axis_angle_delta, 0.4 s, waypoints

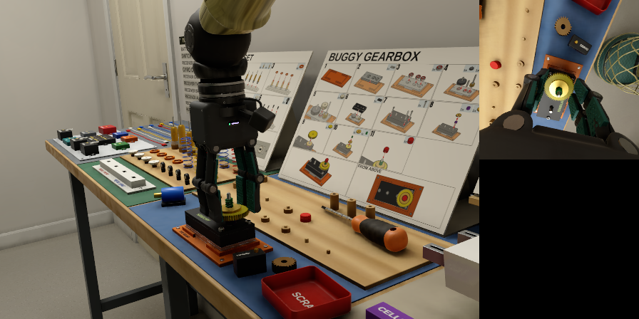R 699 -104 68, 0 0 -100, -94 34 0, 48. Camera 213 -556 291, 73 64 -24, 65 -76 -6

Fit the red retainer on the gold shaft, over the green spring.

position: 0.0 0.0 0.3; rotation: 0.24 0.04 0.97 0.7; gripper: 5.8
